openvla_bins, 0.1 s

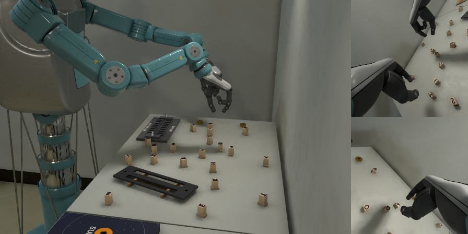R 154 -27 1323, -1 95 32, 99 4 -10, 11, tips 15 27 123, 16 64 124, 6 44 73. L 143 -97 1527, 0 95 32, -80 -19 57, 15, tips 15 -25 123, 16 -66 124, 7 -43 74. Base. Camera 564, 0 -95 -32

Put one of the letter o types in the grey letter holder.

129 128 129 128 128 128 50 128 128 128 128 128 128 128 128 128 128 128 128 128 128 128 28 128 123 127 128 133 127 128 128 127 128 128 128
